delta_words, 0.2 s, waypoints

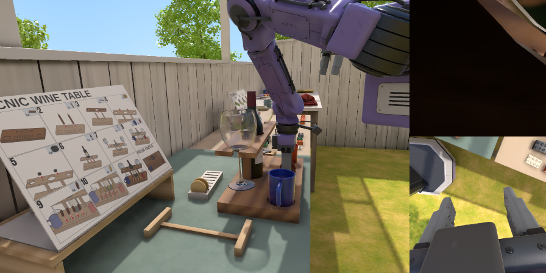R 502 28 1121, -21 98 -4, -17 1 98, 70. L 252 325 833, 0 100 -1, 37 1 93, 14. Base. Camera 1153, -1 24 97, 100 5 0

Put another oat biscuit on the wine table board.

R right 0 L left 1 up 37
